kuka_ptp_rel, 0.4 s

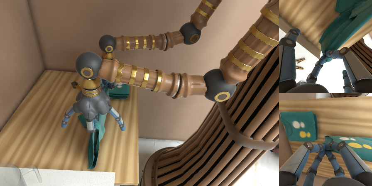R joints 2 12 -25 78 -5 -91 -30, 609 -124 181, 3 -17 -98, 61 79 -11, 4, tips 0 -13 176, 13 -3 175, -2 11 175, -14 2 176. L joints -53 9 60 95 -7 -100 90, 579 235 249, 0 -1 -100, 13 -99 1, 3, tips 0 15 175, 115 0 177, 0 -7 172, -116 0 177. Torso joints 762. Camera 415 692 827, 1 -77 -63, -99 -10 12

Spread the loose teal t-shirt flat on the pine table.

R: PTP_REL {A1 -1.28, A2 5.51, A3 0.44, A4 -2.36, A5 2.07, A6 -2.98, A7 0.53}
R: GRIP(0.0)
L: PTP_REL {A1 7.94, A2 10.53, A3 -0.92, A4 -4.35, A5 -8.98, A6 -1.13, A7 -7.77}
L: GRIP(0.0)
